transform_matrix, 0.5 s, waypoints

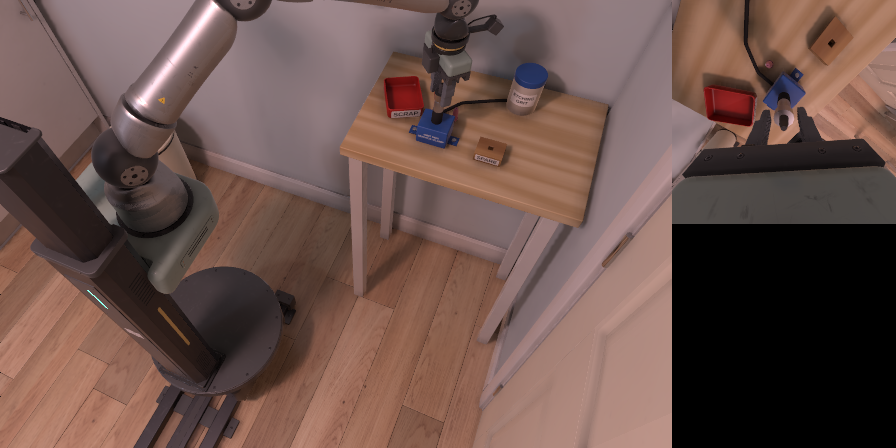R 445 -494 132, 0 0 -100, -74 -68 0, 38. Base. Camera -360 -642 890, 48 25 -84, 40 -92 -5
matrix: 0.676 -0.737 0.002 0.445 -0.737 -0.676 -0.002 -0.494 0.003 0.000 -1.000 0.132; gripper: 0.038
base: 0.000 0.000 0.000

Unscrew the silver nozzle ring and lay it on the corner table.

matrix: 0.700 -0.714 0.002 0.445 -0.714 -0.700 -0.002 -0.494 0.003 0.000 -1.000 0.132; gripper: 0.000
